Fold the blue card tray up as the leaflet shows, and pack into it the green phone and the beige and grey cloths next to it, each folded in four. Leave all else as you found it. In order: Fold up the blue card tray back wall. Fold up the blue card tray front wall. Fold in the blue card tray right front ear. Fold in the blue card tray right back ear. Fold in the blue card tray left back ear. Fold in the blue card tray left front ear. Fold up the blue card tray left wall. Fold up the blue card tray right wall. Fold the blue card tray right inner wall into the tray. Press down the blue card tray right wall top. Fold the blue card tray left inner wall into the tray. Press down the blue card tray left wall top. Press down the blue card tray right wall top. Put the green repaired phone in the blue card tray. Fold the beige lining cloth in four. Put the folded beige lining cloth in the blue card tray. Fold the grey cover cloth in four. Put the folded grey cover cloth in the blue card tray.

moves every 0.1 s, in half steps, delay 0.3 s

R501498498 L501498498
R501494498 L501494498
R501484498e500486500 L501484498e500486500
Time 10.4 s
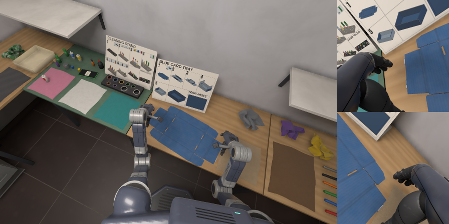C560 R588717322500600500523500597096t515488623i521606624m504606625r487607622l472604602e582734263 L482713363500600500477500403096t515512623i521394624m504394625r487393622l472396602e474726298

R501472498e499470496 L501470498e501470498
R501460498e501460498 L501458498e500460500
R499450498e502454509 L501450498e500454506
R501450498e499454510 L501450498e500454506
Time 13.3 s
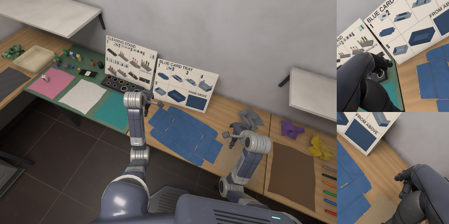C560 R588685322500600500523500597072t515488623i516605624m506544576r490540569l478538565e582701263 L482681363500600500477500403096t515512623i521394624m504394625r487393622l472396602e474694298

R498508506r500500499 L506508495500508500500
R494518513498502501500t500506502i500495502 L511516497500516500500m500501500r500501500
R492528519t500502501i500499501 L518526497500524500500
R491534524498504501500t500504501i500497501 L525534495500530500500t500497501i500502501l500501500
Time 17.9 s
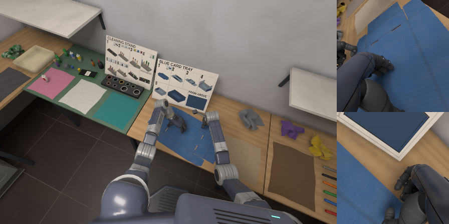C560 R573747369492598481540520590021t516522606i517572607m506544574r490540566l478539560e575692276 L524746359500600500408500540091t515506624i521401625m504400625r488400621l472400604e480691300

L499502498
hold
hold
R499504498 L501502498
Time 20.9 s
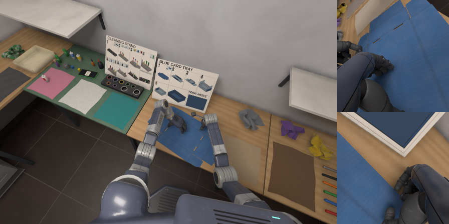C560 R571748367492598482540520590021t516522606i517571607m506544574r490540566l478539560e575694274 L524747359501600500409501540091t515506624i521401625m503400625r488400621l472400604e480691300

R499492498
R499492498
Lt499500500
hold
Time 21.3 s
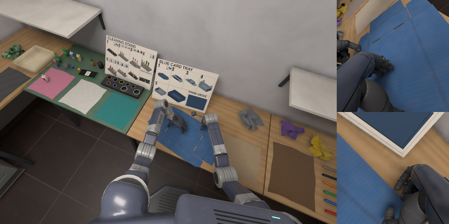C560 R571747366492598482540520590021t516522606i517572607m506544574r490540566l478539560e575694274 L524747359502600500409501540091t515506624i521401625m504400625r488400621l472400604e480691300

Lm500503500
hold
Lt500500501m500503501
R500498500498502501500 L499506498
R498498506495502503500 L499508498
R497498511493502504500 L499510498
R496498513488502505500 L499512498
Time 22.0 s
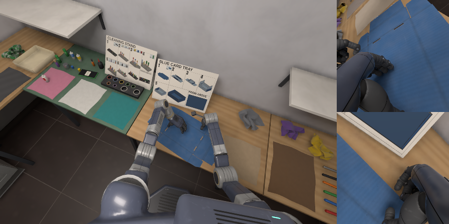C560 R571747366492598481540520589021t516522606i517572607m506544574r490540566l478539560e575693274 L524747359501600500408501540091t515506625i521401625m504400625r488400622l472400604e480691300

R495500515488502507500
R495500515488502507500 L497514497501500504500
R494502513488502505500
R493504508491502503500
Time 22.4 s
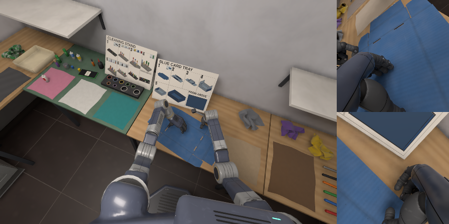C560 R570746368489596475540527587021t516522606i517572607m506544574r490540566l478539560e574689279 L524747359502600500409502540091t515506625i521401625m504400625r488400622l472400604e480691301

R495508503 Lt499499499
R496512501
R497508497500500500500
R496502493
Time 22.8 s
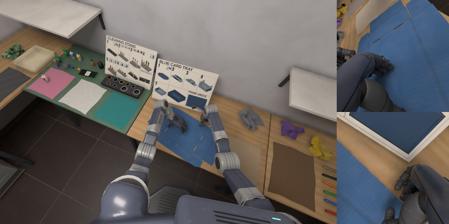C560 R569747371484593467540537584021t516522606i517572607m506544574r490540566l478539560e574677289 L524747359502600500409502540091t515506625i521401625m504400625r488400621l472400604e480691301

R495502490
R495500490
R497500491
R497500491i500499500
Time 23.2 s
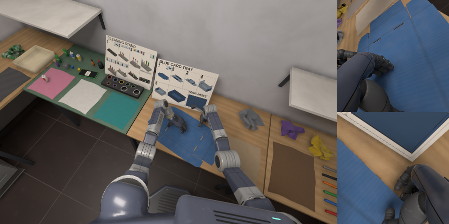C560 R568749370484593467540537584021t516522606i517572607m506544574r490540566l478539560e573679288 L524747359502600500409502540091t515507624i521401625m504400625r488400621l472400604e480691301

R497498491 Lt500498501
R498496493 Lm499504501
R497494495i500496500 Lt499498501
R499492496i501495499
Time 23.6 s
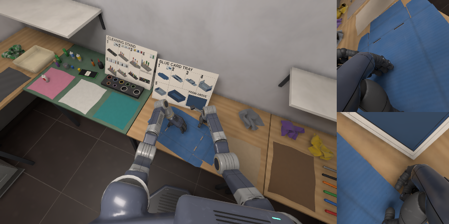C560 R567749369484593467541536584023t516522606i516575608m506544574r490540566l478539560e573681286 L524747359502600500409502541091t515507624i521401625m505400625r488400621l472400604e480691301

R499492496i501494499
R499490496 Lm499504502
R499488498i500501500 Lm499504502
R499490498
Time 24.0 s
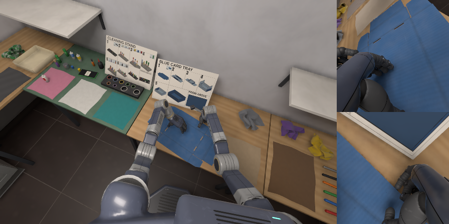C560 R567748369484593467540537584022t516521606i517572608m506544574r490540566l478539560e573681286 L524747359502600500409502541091t515506624i521401625m504400625r488400621l472400604e480691301

R497488497
R497486495
R497486495
R497488495 Lm499504501
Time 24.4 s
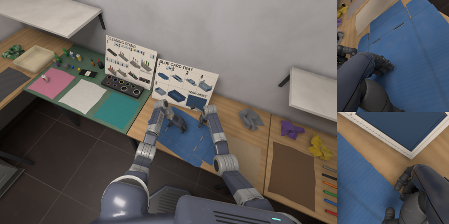C560 R567745369484593467540537584021t516522606i517572607m506544574r490540566l478539560e573682285 L524747359502600500409502541091t515506624i521401625m504400625r488400621l472400604e480691301

R498486493
R498486493 Lt500498501
R498490493
R497492495
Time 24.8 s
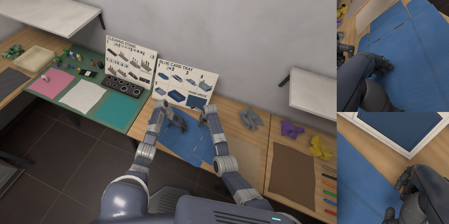C560 R566742368484593467540537584021t516522606i517572607m506544574r490540566l478539560e573684284 L524747359502600500409502541091t515506624i521401625m504400625r488400622l472400604e480691301

Lt500498500
Li500502500m500502500
R501500498 Lt500494501i500504501m500503500
Lt500490502i500505501
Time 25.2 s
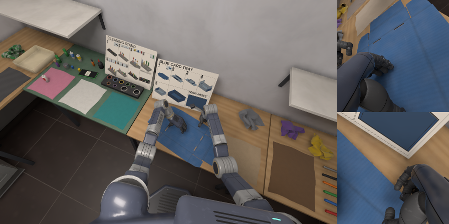C560 R565740366484593467540537584021t516522606i517572607m506544574r490540566l478539560e572685283 L524747359502600500409502541090t515506625i521401625m504400625r488400621l472400604e480691301

Rt500496500i499504500 Lt500494501i500502501m500503501
R499500498502500499500 L499516496t500496501i500500501m499502501
R499500498507500496500 Lt500498500i500499500
R497502495512500495500t499491508i499507507 L497518495
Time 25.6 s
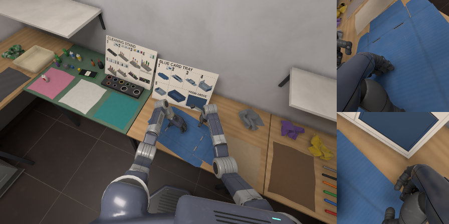C560 R565740366484593467540537584021t516522606i517572607m506544574r490540566l478539560e572685283 L524747359501600501409501541088t515505625i521403626m505399624r488400622l472400604e480691301

R496504493517500493500t499495504i499504502 L497520495t500495501i500501500m499503501
R496504493519500491500t499492509i499511513 L497522495
R496504493522500490500t499495506 L497524495t500496501i500501500
R494504492520500489500t500492511i500512512 L497526495t500497501i500499500
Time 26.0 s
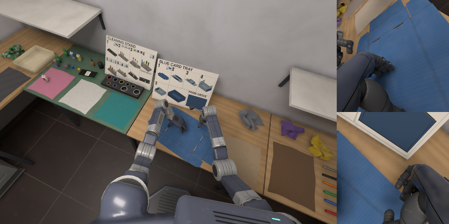C560 R565740366486595472541532585029t516517608i516577609m506544574r490540566l478539560e572688280 L524747359501600501409501541089t515505625i521403626m505399625r488400622l472400604e480691301

R494504492517500493500t500492508i500504504 L497528495t500496501i500501500
R497504497512500493500t501492506i500506502
R498504499509500497500t502486502i501512499 Lt500494501
R500508500505500497500t502487500i501513499 Lt500492501i500503500m499504501
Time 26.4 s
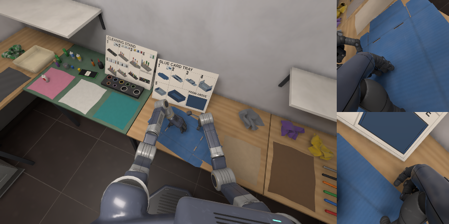C560 R564741365494599488543513589047t515506620i515592624m506544574r490540566l478539560e572697270 L524747359502600501409501541088t515505625i521403626m505399625r488400621l472400604e481691301

R502512501t500491499 Li500502500
R499514502t498495499 Lt500493501
R499516502 Lt500495501i500501500m499503501
R500516500 Lt500497501i500500501m499502501
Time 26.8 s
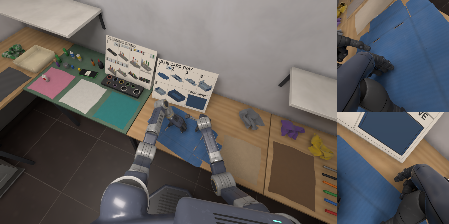C560 R564743364497600494543506590069t517491624i515605624m506544574r490540566l478539560e572699267 L524747359501600501409501541089t515505625i521403626m505400624r488400621l472400604e481691301

R499514498 Lt499498500i500499500
R497508497 Lt499499500
R495504494 Lt499497501i500500499
R493500494 Lt499495501i500501500m499503501
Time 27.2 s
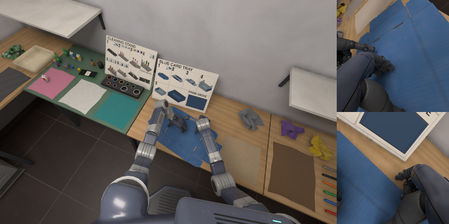C560 R564745364497600494543506590072t515488623i516606624m506544574r490540566l478539560e572699267 L524747359501600501409501541089t516505625i521403626m505400624r488400622l472400604e481691301

R494500492 Lt499497501i499500500m499502501
R494500492
R494502492 Lt500496500
R497500495 Lt500494501i500502501m499503501
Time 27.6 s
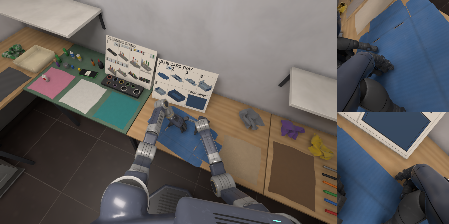C560 R563746363497600494543506590072t515488623i516606624m506544574r490540566l478539560e572700266 L524747359502600501409501541088t515505625i521403626m505400624r488400622l472400604e481691301

Lt500493501
Lt500494501i500501500
Lt500496501
hold
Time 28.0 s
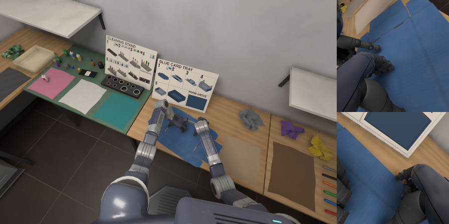C560 R562746362497600494543506590072t515488623i516606624m506544574r490540566l478539560e572700265 L524747359501600501409501541089t515505625i521403626m505399624r488400622l472400604e481691301

Lt500497501
R499502502 Lt500498500i500499500m499502501
hold
R499502502
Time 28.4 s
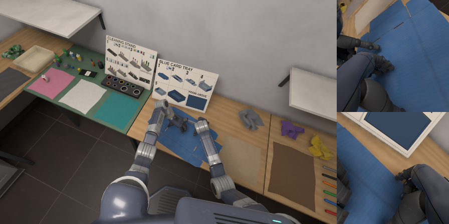C560 R562746362497600494543506590072t515488623i516606624m506544574r490540566l478539560e572700265 L524747359501600501409501541089t515505625i521403626m505400624r488400622l472400604e481691301

hold
hold
R501494502 L497524495t500499500
R503488503 L498520493i500498500m499501501
R505486504 L498514493
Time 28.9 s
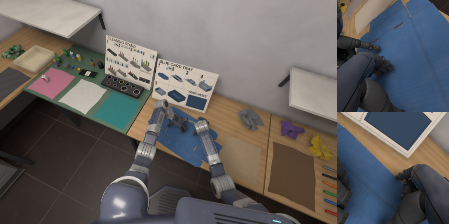C560 R562747362497600494543506590072t515488623i515606624m506544574r490540566l478539560e572700265 L524747359501600501409501541090t515506624i521403626m505399624r488400622l472400604e481691301

R503486503t500503501i500497501 L496510493
R501492502498498501500 L495510490
R500498500495498503500t500508501i500497501 L489510486499498502500t500500501
R501502502493498504500t500504501i500493501 L482512482499496504500
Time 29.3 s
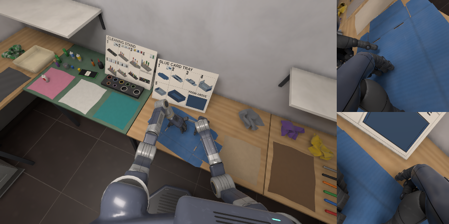C560 R562745363497600494543506590072t515488623i516606624m506544574r490540566l478539560e572700266 L524747359501600501409501541090t515506624i521402626m505399624r488400622l472400604e481691301

R500502506491496503500t500508500i500489501 L475512478499494504500
R498502506488496505500t500509499i500488498 L471510472499494504500t502496501i500502500m502504501
R494502505488496507500t500508500i499496500 L469510470499494504500t502492501i500505501m502506501
R494502507486496506500t500516501i500486501m500500498r500500498l501500498 L471510470499494504500t502486502i500507501m501507501
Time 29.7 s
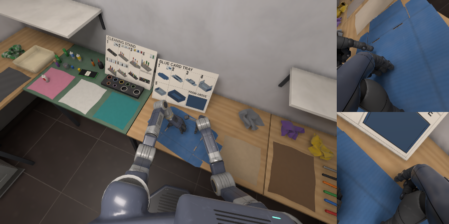C560 R562744363496599491542510590063t515494625i516601625m506544574r490540566l478539560e572698268 L523747358501600501408501539091t513505625i521401626m502398624r488400622l472400604e479693298

R494502507486496506500t500502499i500494493m500500501r500500501l501500500 L474512469498494501500t503487502i500506501m501507501
R493506504486496506500t500505493i501489483m500500501r500500501 L476512470498494501500t503493501i500503500m501505501
R493506502486494504500t501506484i501496483m500500501r500500501l500500501 L478512468497494503500t505500501i500503500r500508500l501507503
R493502504488494505500t500508484i501495490 L479512466498494501500t506504500i500501500
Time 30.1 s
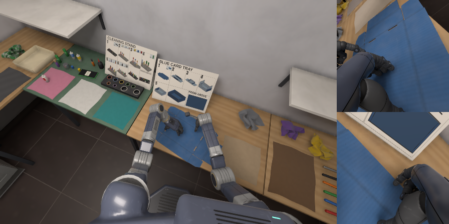C560 R561744365492597479538522590042t515508625i515585626m506544573r490540565l479539559e571692275 L516747352501600501406500534081t511498626i521405626m503400625r488400622l472400604e476699290

R489502503488496507500t500509488i500498497 L479512466498494501500t505506499i500500499m500501500r500507500
R486502498491494503500t500503495i500497499 L477512464497494503500t505507499i500498500l500502501
R483502493495492503500t500503498i500496499 L477514464497492503500m500499500
R476502482499492502500t500504499m500500499r500500499 L480512463498492501500t504506499i500496500m501497500r500496500l500497499
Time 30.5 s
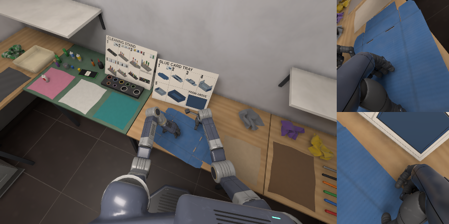C560 R559746366489594469533533588030t516516610i516576608m506544574r490540566l479539560e570686282 L512747347501600502404501530076t510496626i521407626m504404625r488407621l473406607e474703283

R471500472500490500500t501508498i501493497m500500497r500500497l500500497 L481512461498494501500t504506499i501496499r500492500l500494497
R468502467500490500500t501500500i500499500m500499500r499500500l500499500 L481512465498494501500
R469502470500492500500t501503499i501495499m500500499r500500499l500500499 L485512468498494501500t504504500
R476502474500494500500t500498501i499503502m500500502r500500502l500500502 L489512476i500499500
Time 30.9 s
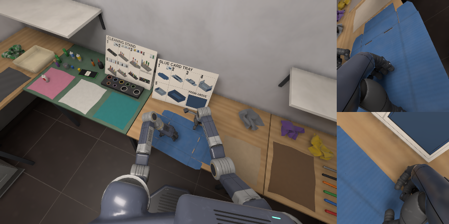C560 R556746364488593465528537588024t516520606i517573607m506544574r490540566l479539560e570686281 L509747341501600501403500525081t511499626i520405626m503403625r488407622l472406607e473706277

R484502483500496500500 L493512481498498501500t503503500
R493502489 L496512486m501500501
Ri500501500
hold
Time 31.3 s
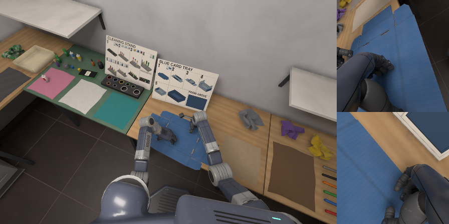C560 R549746358491593464523537590018t517524606i517569607m506543573r490540565l478539559e568691276 L506747336501600502402500521086t511502625i521402625m503401624r488400622l473404606e473708271

R500498500
R499498502
R499498510500502500500 L498508491
R497498522500504500500 L498504493
R495498536500506500500 L498502493
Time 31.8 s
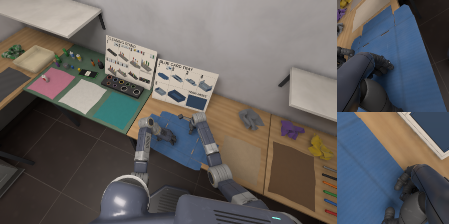C560 R548747357491593464522537590021t517522606i517572608m506544574r490540566l478539560e568692276 L506747335501600502402501521086t511502625i521401625m503401624r488400622l473404606e473708270

R492498546502506501500 L499500496
R489496543502506501500 L499498496
R488496540500508500500 L499496496
R491496531501508498500 L499494496
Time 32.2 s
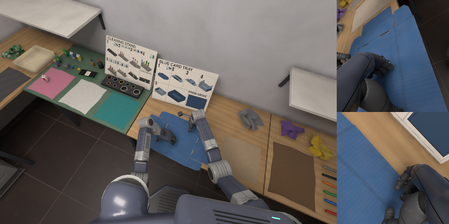C560 R548747362490593464525538589021t517522606i517572608m506544574r490540566l478539560e567687280 L505747335501600501402501521088t513504625i521401625m503401625r488400622l473403606e473708270

R496496513502504499500 L501492498t501502499i500499500
hold
L502496499
hold
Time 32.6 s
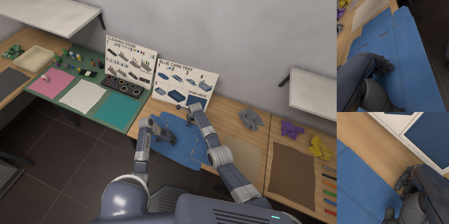C560 R545746372489593464530537588021t517522606i517572608m506544574r490540566l478539560e563667293 L505746334500600500402500521089t514505625i521401625m504401625r488400622l473403606e473708270

hold
hold
hold
R496500499514502496500 L501496498
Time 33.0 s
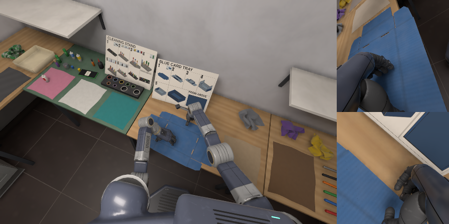C560 R545746372488593465530537588021t517522606i517572608m506544574r490540566l478539560e563668293 L505746334500600500402500521091t515506624i521400625m504401625r488400622l473403606e473708270

R491504502525502493500
R489514497525500493500 L501494498
R487518500521500494500 L501494496
R489516495512500495500 L500496494502500501500
R495504490 L499498489504502499500
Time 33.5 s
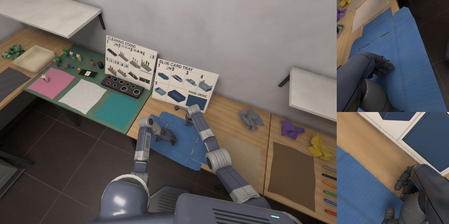C560 R544747373491597476532525592021t517522606i517572608m506544574r490540566l478539560e563680285 L505745334500600500402500521091t515506624i521400625m504401625r488400622l473403606e473708270

R494500484 L498496480507504498500
R492498479 L497496474507506498500
R490500472 L494498471509506497500
R490500472 L493500469511506497500
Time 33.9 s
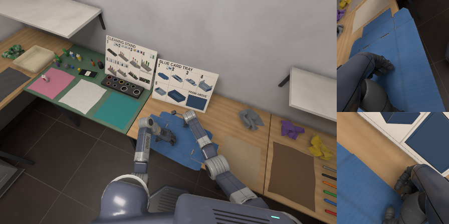C560 R542750373494599484532517593021t517522606i517572608m506544574r490540566l478539560e563684282 L505744333501600503402500522091t515506624i521400625m504401625r488400622l473403606e473709267

R490500470 L493500467513508498500
R491500468 L493500467513508498500
R490500470 L493500467511508497500
R490500472500500500500 L493500467511508497500
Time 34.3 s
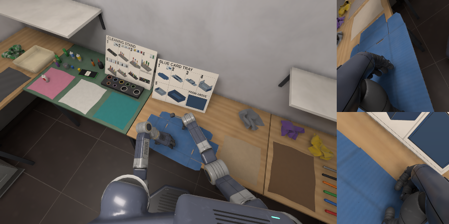C560 R539750368494599484532517593021t517522606i517572607m506544574r490540566l478539560e563689278 L504744328503600509403501526091t515506624i521400625m504401625r488400622l473403606e473710261

R489500474 L494500471511506497500
R490500476 L495498475509506497500
R494500479 L496498480507504498500
R496498486 L498500485504502499500
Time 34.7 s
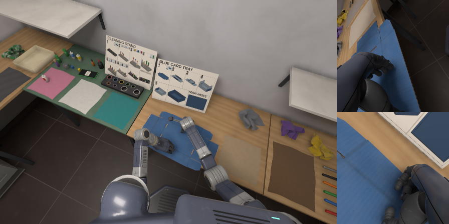C560 R537750361494599484532517593021t517522606i517572607m506544574r490540566l478539560e564694271 L502744320506598520405500532091t515506624i521400625m504401625r488400622l473403606e475711249

R498498493 L498500491502502499500
hold
R501500498
hold
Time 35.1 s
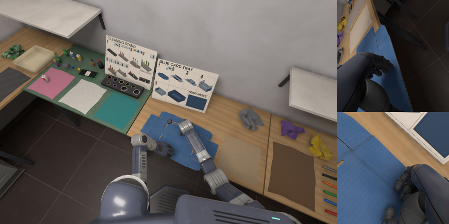C560 R535750358494599484532517593021t517522606i517572607m506544574r490540566l478539560e564696269 L501744317508597524406500535091t515506624i521400625m504401625r488400622l473403606e476711245

hold
hold
R501498496
R502498494
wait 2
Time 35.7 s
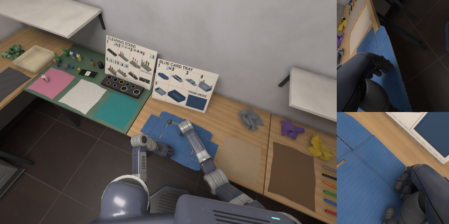C560 R535750357494599484532517593021t517522606i517572607m506544574r490540566l478539560e564696269 L501744317509597524406500535091t515506624i521400625m504401625r488400622l473403606e476711245

R508490502498500501500 L502500499
R517480507495498503500 L502502501
R531478514491498503500 L502502501
R545482518486498504500 L502500501
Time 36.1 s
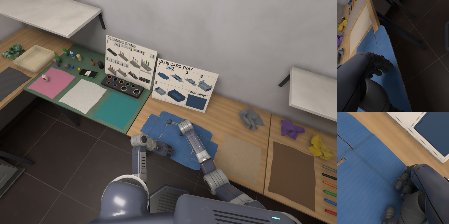C560 R536749357494598483532518593021t517522606i517572607m506544574r490540566l478539560e564696269 L501744317509597524406500535091t515506624i521400625m504401625r488400622l473403606e476711245

R559488526484498506500 L502500501
R565496532484496506500
R561500533486498506500 L502502499
R548502529488498505500 L502502499
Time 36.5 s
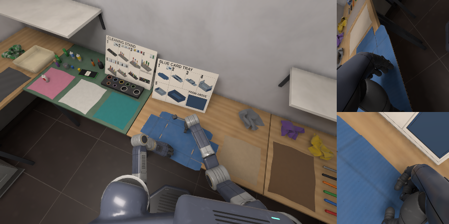C560 R545746361491596473530528591021t517522606i517572607m506544574r490540566l478539560e566691276 L501745318509597524406500535091t515506624i521400625m504401625r488400622l473403606e476711245

R530508517 L502502499
R515512507498500499500 L500502500
R506508500 L501502498
L501504498
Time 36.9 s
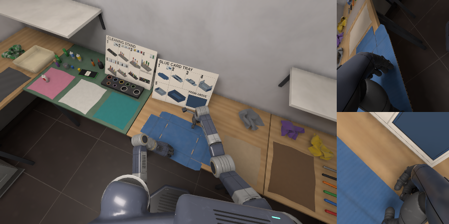C560 R555747368489593465527537589021t517522606i517572607m506544574r490540566l478539560e570682285 L502745318509597524406500535091t515506624i521400625m504401625r488400622l473403606e476711245

L501506498
L499506498
L499504498
L501504498
